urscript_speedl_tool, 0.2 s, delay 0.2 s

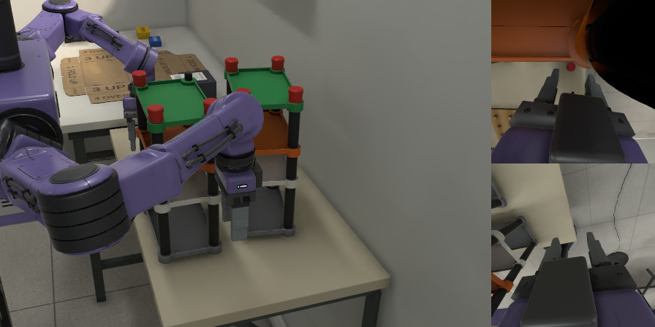R -13 600 855, 0 100 0, 28 0 -96, 52. L -240 660 1278, 3 97 -25, -99 0 -14, 52. Base. Camera 821, 1 49 87, 100 -1 0

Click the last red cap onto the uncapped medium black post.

speedl(in_tool([0.000, 0.000, 0.000, 0.00, 0.00, 0.00]), a=5) # right
rq_move(115) # right
speedl(in_tool([-0.032, 0.000, 0.143, 0.00, 0.00, 0.00]), a=5) # left
rq_move(113) # left
set_base([0.000, 0.000, 0.00])
